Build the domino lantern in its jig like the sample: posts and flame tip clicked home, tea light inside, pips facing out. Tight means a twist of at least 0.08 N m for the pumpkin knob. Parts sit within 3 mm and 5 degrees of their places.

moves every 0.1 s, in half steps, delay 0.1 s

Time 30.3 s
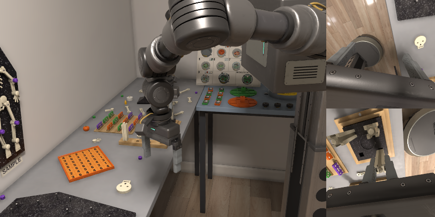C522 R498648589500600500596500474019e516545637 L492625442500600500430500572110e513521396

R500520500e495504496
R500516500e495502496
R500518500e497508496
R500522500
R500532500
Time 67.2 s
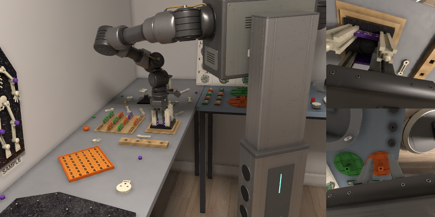C522 R638625661499600500495500400034e689529643 L490660591501600500473500404005e439558578

L497502501500500500511
hold
hold
hold
L501496498
L503480499
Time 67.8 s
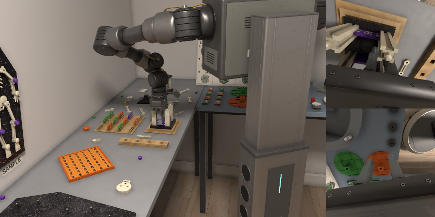C522 R638625661500600500495500400034e689529643 L489661591501600499473500404016e439558578

L502456501
L499420502e495438506
L500398500
L500410500
L500440500499502502500
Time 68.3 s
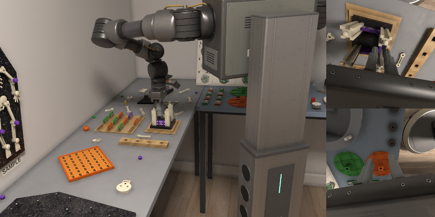C522 R638625661500600500495500400034e689529643 L490647591501600500473500404016e437548578

L489472508499510502500
L475490524500526500500
L450500543500552500500
L430502562500576500500
L416504577500592500500e484484474
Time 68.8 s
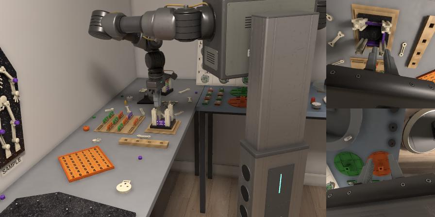C522 R638625661499600500495500400034e689529643 L485639595500600500457500410016e435542576

Re500502500 L411508583500600500500e493486488
Re500504500 L408528584502602501500e501498503
L410548585503602499500
L412574582502600501500
L416586577502594501500e526556542
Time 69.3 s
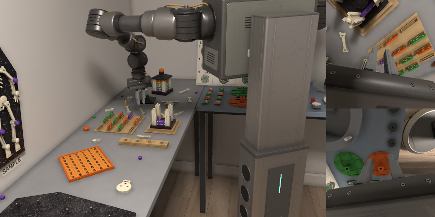C522 R638625661500600500495500400034e690530643 L463644615501600500404500470016e434541574

L434580559502576501500
L457556539502550501500
L479528521502526501500
L494512508502512501500
L500502500
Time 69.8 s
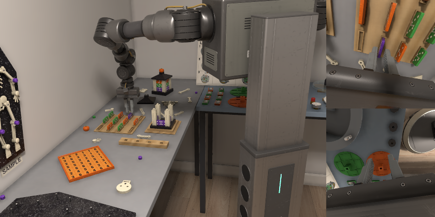C522 R638625662500600500495500400034e690530643 L449660628501600500403501525016e440550582

hold
hold
L500508500
L503516499499498502500
L503522499
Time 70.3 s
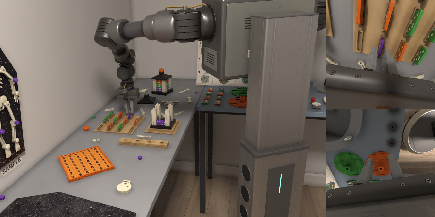C522 R638625661500600500495500400034e690530643 L449660629500600500404500526016e440551582

L502522501
L500516500
L501512498500500500484
hold
L500502500
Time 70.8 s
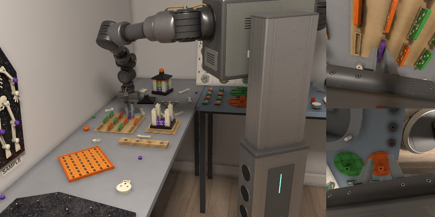C522 R638625661500600500495500400034e690530643 L449665629500600500403500526016e441554583

hold
hold
hold
L500498500
L500492500
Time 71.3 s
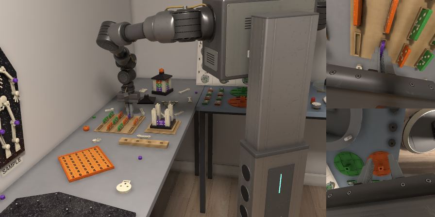C522 R638625661500600500495500400034e690530643 L449665629500600500403500526005e441554584

L500480500
L500462500
L502446496500498500500
L512434493500488500500
L527428486500474500500
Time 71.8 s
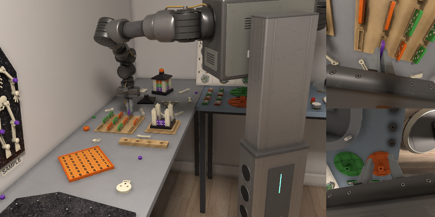C522 R638625661500600500495500400034e690530643 L449657628499600500403499524005e440550582

L552424474500448500500
Re502500501 L574426462498426499500e485466480
Re502500501 L593432454498408499500e492472489
L600442450498402499500e499482502
L602458450498398499500e506494512
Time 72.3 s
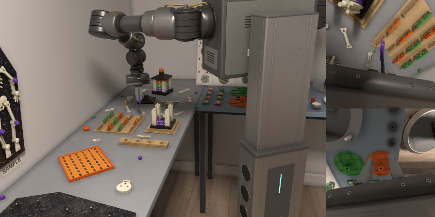C522 R638625661499600500495500400034e690530643 L466639620499600500405500469005e436541577

L601472451498398499500e515500525
L599490452498400499500e524506538
L593506454500406500500e531514546
L574516462498426499500
L550514475498450499500
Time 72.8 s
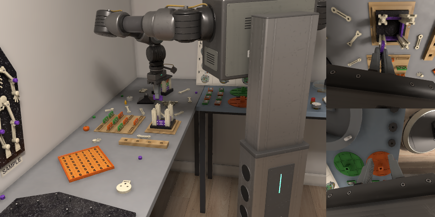C522 R638625661500600500495500400034e690530643 L489635609499600500458500409005e440541583

L527510486499472497500
hold
hold
hold
hold
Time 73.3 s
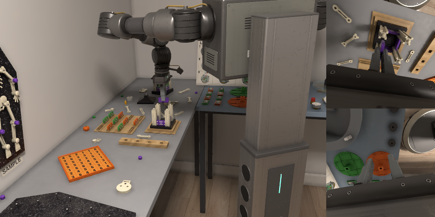C522 R638625661500600500495500400034e690530643 L494637606500600500474500403005e442544586

L500506500501502503500
L499514502
L500526500
L500534500
L500548500
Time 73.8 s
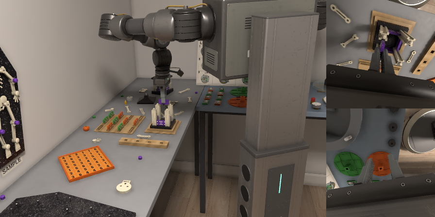C522 R638625661499600500495500400034e690530643 L494641606499600500473499404005e443546587

L500558500
L500564500
L500564500
L498554499
L498540499e507524499
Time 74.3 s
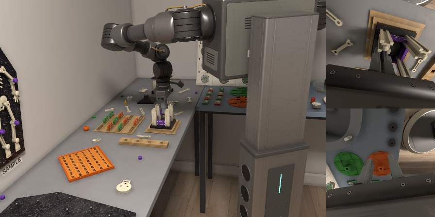C522 R638625661499600500495500400034e690530643 L494655606499600500473499404005e445556587

L500528500e504514500
L500518500e504508502
L500510500
hold
hold
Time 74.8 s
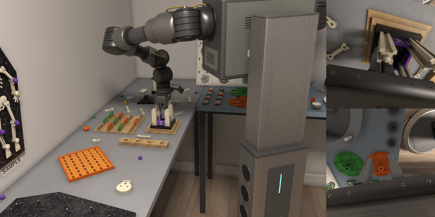C522 R638625661500600500495500400034e690530643 L494660606499600500473500404005e446560587

L500500500500500500511
hold
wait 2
L500496500
L500482500
L500458500
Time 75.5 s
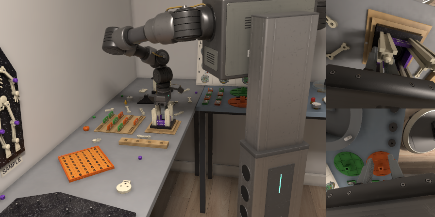C522 R638625661500600500495500400034e690530643 L494660606499600500473500404016e445560587

L500422500
L500396500
L498404499e491430500
L496426498500502500500e496436500
L484460501500512500500e492454494
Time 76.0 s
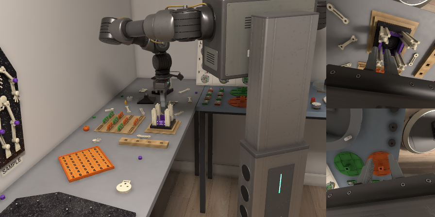C522 R638625661500600500495500400034e690530643 L494642606500600500473500404016e443548587

Re496498500 L464486505500526500500
L427504509498552499500
L395510516498576499500
L373530514500588500500
L370542517500592500500
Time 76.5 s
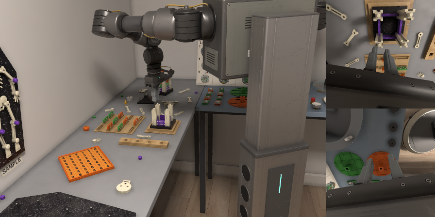C522 R638625661499600500495500400034e690529643 L481638608500600500444500417016e437541578

L369554519500596500500
L368560520500598500500e486514469
L366566520502598501500e494512481
L369564519502596501500e501520498
L391554514502580501500e504526502
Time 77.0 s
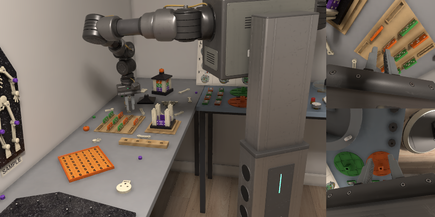C522 R638625661499600500495500400034e690529643 L449651613501600499401500483016e431545567

L421540511502558501500e505522507
L456522508502534501500
L482508505
hold
hold
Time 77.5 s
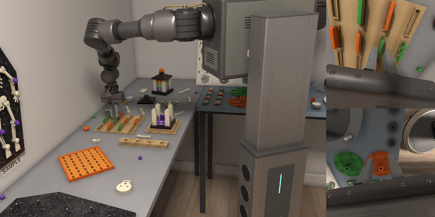C522 R638625661500600500495500400034e690529643 L431660615501600500404501526016e432549569

L500500500500500500500
hold
hold
L500510500
L500518500
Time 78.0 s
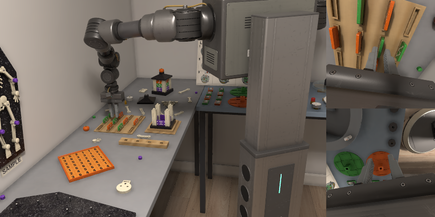C522 R638625661500600500495500400034e690529643 L431660615500600500404500526016e432549569

L501524498
L500522500
L500518500
L500512500500500500484
hold
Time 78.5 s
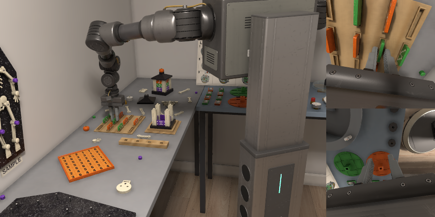C522 R638625661500600500495500400034e690529643 L431665615500600500404500526016e433552570

hold
hold
hold
L500490500
L500478500
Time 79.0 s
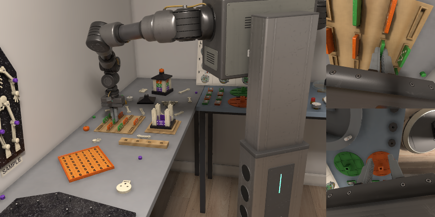C522 R638625661500600500495500400034e690529643 L431665615500600500404500526005e433553571

L502454501
L503436499499502502500
L516418494500512500500
L536412484500526500500
L569410471500552500500e480456459
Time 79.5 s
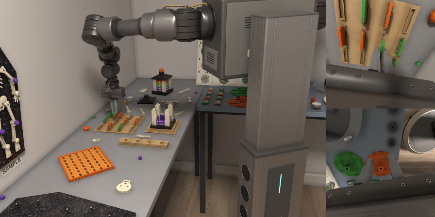C522 R638625661500600500495500400034e690529643 L433651615500600500405500531005e431545567

L599416457498576499500
L621434447498594499500
L634454443498604499500
L641480442498608499500
L641500442498608499500e525500559
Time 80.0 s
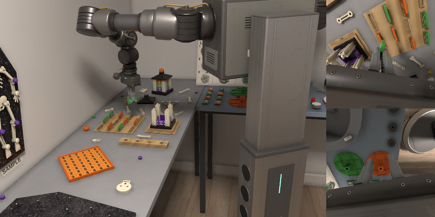C522 R638625661500600500495500400034e689529643 L460634603499600501448499586005e428536560

L633514445498602499500e532506576
L623516448498594499500
L593512460498570499500
L559506475498544499500
L528504489499522497500
